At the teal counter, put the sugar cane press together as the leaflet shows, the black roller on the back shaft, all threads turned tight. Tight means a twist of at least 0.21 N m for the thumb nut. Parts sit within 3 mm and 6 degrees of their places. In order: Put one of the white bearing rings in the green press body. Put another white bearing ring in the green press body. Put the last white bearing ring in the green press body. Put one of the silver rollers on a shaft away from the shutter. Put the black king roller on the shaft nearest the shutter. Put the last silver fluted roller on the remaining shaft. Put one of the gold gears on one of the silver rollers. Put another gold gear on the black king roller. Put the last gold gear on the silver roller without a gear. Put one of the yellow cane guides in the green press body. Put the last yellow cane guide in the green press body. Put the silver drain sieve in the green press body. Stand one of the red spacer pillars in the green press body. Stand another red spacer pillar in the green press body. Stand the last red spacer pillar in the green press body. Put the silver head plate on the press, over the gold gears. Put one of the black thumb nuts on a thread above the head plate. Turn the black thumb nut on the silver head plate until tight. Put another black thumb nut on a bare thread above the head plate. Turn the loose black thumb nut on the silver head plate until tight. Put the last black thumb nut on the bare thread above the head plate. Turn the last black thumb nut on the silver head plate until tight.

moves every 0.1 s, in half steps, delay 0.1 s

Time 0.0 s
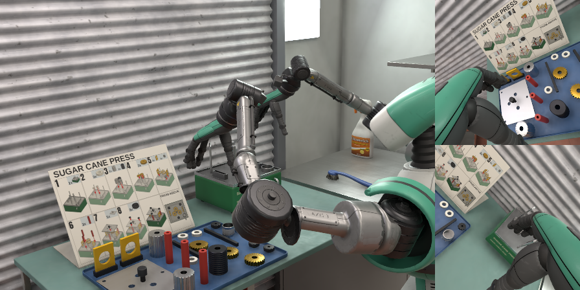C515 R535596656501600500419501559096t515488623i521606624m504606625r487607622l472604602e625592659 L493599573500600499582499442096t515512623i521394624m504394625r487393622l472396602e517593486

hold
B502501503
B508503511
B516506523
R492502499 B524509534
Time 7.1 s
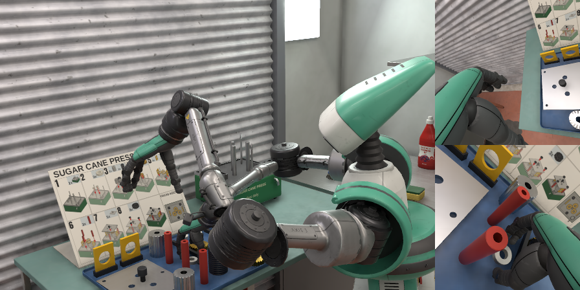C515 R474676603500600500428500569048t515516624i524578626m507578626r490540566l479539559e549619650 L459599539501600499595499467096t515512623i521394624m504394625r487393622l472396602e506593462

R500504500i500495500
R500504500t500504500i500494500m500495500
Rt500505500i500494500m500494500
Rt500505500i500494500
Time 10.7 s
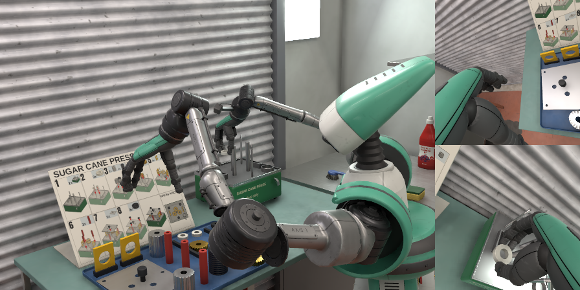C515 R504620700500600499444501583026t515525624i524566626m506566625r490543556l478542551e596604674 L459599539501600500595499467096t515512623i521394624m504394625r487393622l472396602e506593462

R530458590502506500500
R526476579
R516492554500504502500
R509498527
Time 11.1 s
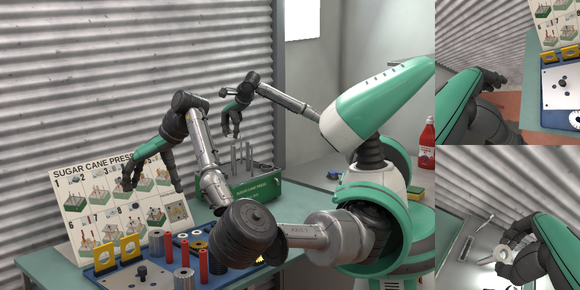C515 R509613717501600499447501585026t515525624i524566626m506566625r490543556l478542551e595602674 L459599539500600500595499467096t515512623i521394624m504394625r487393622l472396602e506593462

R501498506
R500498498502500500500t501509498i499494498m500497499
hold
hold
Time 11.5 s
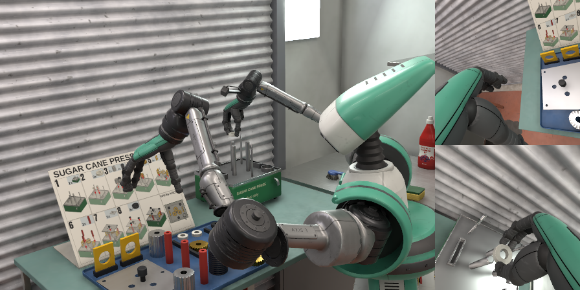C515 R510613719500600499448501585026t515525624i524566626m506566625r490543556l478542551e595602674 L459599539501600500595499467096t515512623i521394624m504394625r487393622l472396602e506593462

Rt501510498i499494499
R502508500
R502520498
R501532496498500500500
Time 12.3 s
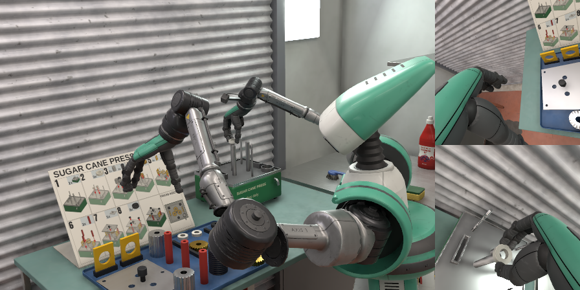C515 R510620718499600499448501585026t515525624i524566626m506566625r490543556l478542551e598605675 L459599539501600499595499467096t515512623i521394624m504394625r487393622l472396602e506593462

R502512500
R502522500
R500536500
R500558500
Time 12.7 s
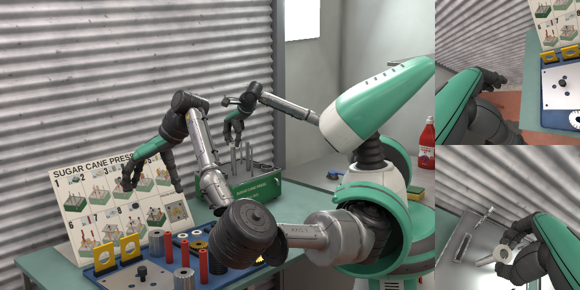C515 R510624718499600499448501585026t515525624i524566626m506566625r490543556l478542551e600607675 L459599539501600500595499467096t515512623i521394624m504394625r487393622l472396602e506593462

R500574500
R502578500e523512502
R502566500
R502550500
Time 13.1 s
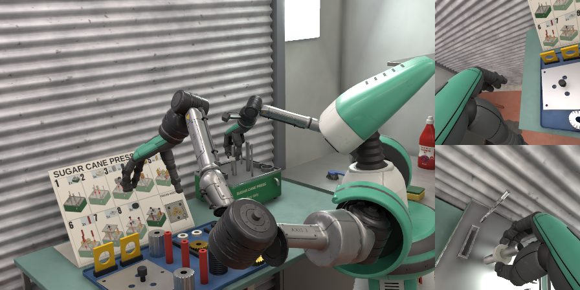C515 R510638718499600499448501585026t515525624i524566626m506566625r490543556l478542551e604609675 L459599539501600499595499467096t515512623i521394624m504394625r487393622l472396602e506593462

R500536500
R500522500
hold
hold
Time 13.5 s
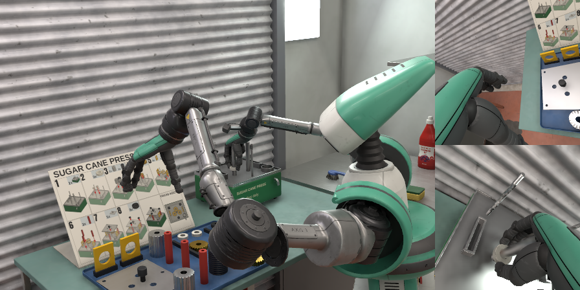C515 R510645718499600499448501585026t515525624i524566626m506566625r490543556l478542551e605610675 L459599539501600499595499467096t515512623i521394624m504394625r487393622l472396602e506593462

hold
Rt501505499i500496499m500498499
Rt499500500i500499500m500499500
R500498500t500499500i500501500m500501500
R500494500t500499500i500502500m500502500
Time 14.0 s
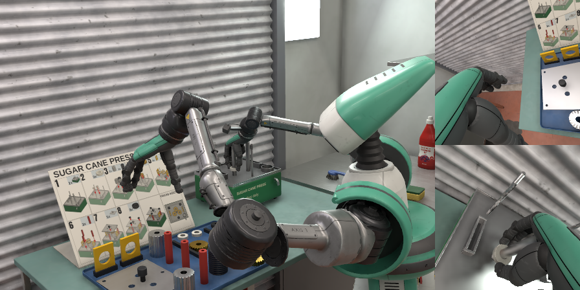C515 R510645718499600499448501585028t515524625i524566626m506567625r490543556l478542551e605610675 L459599539501600500595499467096t515512623i521394624m504394625r487393622l472396602e506593462

R502476500t500498500i500503500m500503500
R502452500t500497500i500503500m500503500
R500420500t500494500i500507500m500507500r500498503l500499501
R500400500t501496500r500497504l501498505
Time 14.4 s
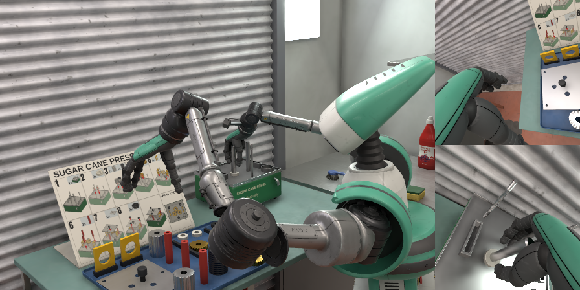C515 R510636718499600499447501585036t514520625i524571626m506571625r490543557l478541551e603609675 L459599539501600499595499467096t515512623i521394624m504394625r487393622l472396602e506593462

R504392497500500502500t501498500m500504500r500498507l500499504
R508398497501500508500l500499503
R514416498504502520500r500500504l500500502
R518436499506504532500
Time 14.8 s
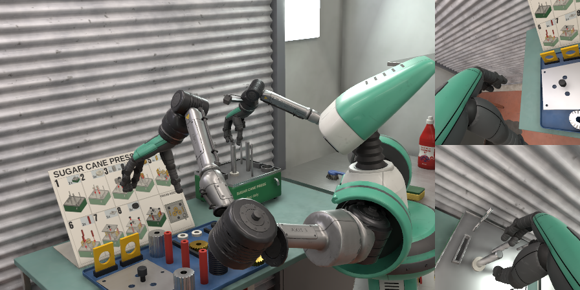C515 R511616718493600500448496585042t515518625i524575626m506575625r490540563l478540556e601605675 L459599539501600500595499467096t515512623i521394624m504394625r487393622l472396602e506593462

R524450498507504537500r500500502l501500502
R524454496507504537500r500500502
R519458495506502535500l500500502
R515466495503502530500l500500502
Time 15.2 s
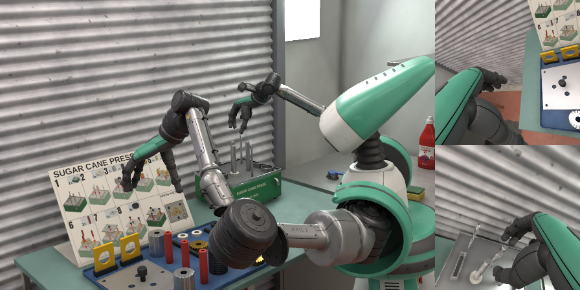C515 R514606717468595505453479586042t515518625i524575626m506575625r490540566l478540558e613607675 L459599539501600500595499467096t515512623i521394624m504394625r487393622l472396602e506593462

R509480496
R504492499501500506500
hold
R500502500500500500500
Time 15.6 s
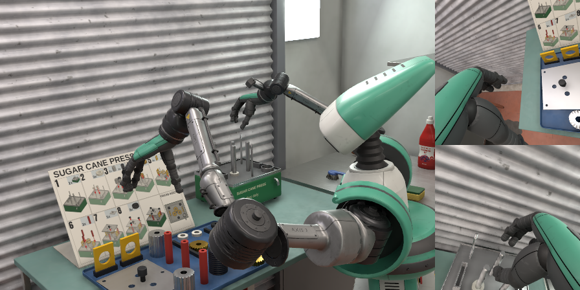C515 R515603717461592506455475586042t515518625i524575626m506575625r490540566l478540560e617608674 L459599539501600500595499467096t515512623i521394624m504394625r487393622l472396602e506593462

hold
R500500498
R495498493496498503500
R483496483491496508500
R472496468484494515500
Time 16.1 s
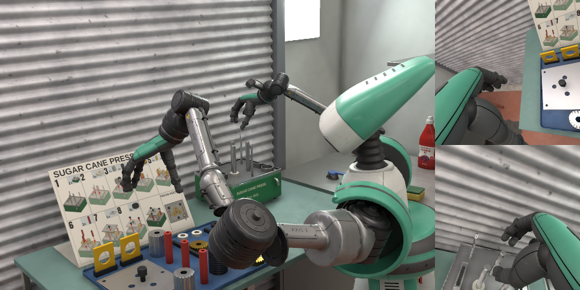C515 R514604716460591504455476586042t515518625i524575626m506575625r490540566l478540560e617608674 L459599539501600499595499467096t515512623i521394624m504394625r487393622l472396602e506593462

R461492454477492520500
R453488439470490524500
R444484425462488527500
R440478411453486533500e490494502
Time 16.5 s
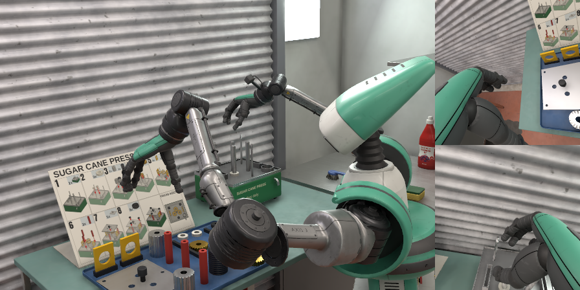C515 R507602707449585490453483587042t515518625i524575626m506575625r490540566l478540560e615608674 L459599539501600499595499467096t515512623i521394624m504394625r487393622l472396602e506593462

R439468399443486534500e490492502 Le504496497
R444458388433484534500e488490500 Le504496497
R446450382423484534500e484494501 Le498508502
R452438379412484532500e484494501
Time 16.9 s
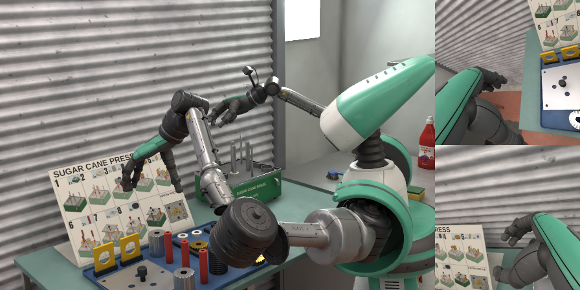C515 R493594683434556451445508583042t515518625i524575626m506575625r490540566l478540560e612606675 L459599539500600500595499467096t515512623i521394624m504394625r487393622l472396602e507593461

R458430379403484527500e482494499
R468420386394484523500e482494501
R476414397387484516500e480494500
R480412412379484507500e480492500
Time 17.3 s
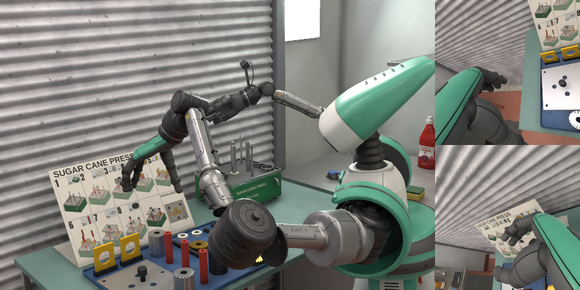C515 R484577658434499425433547557042t515518625i524575626m506575625r490540566l478540560e608605675 L459599539501600499595499467096t515512623i521394624m504394625r487393622l472396602e506594462

R483414428374484500500e479486498
R484422446371482493500e482490499
R481432463369482485500e482492499
R478448478368482477500e477490498
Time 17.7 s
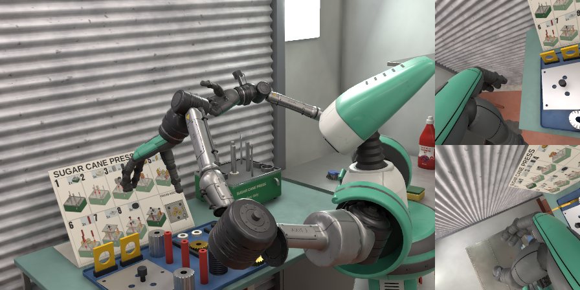C515 R481558645441440446432573494042t515518625i524575626m506575625r490540566l478540560e604602675 L459599539501600499595499467096t515512623i521394624m504394625r487393622l472396602e506594462

R474464488369482471500e479488498
R469486497370482464500e479490498
R465504500371482460500e481490497
R464524500377484457500
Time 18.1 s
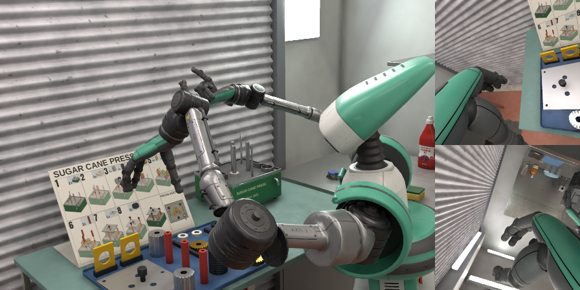C515 R475552646428430503451548427042t515518625i524575626m506575625r490540566l478540560e599600674 L459599539501600499595499467096t515512623i521394624m504394625r487393622l472396602e506594462

R465540496382488456500
R466552492390490454500
R471562487396492453500
R478568480404494454500e485490497
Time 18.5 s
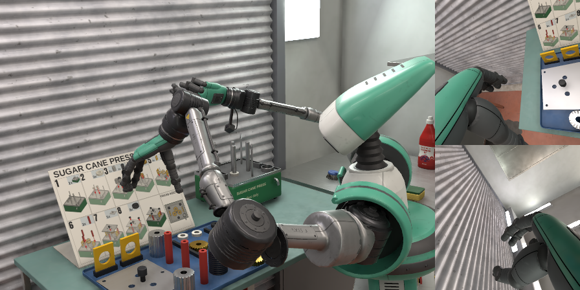C515 R467562646411475537464490407042t515518625i524575626m506575625r490540566l478540560e596597673 L459599539501600499595499467096t515512623i521394624m504394625r487393622l472396602e506594462

R484572477411498455500
R489572473419500456500
R495566470430500458500
R499560470438502462500e491488495
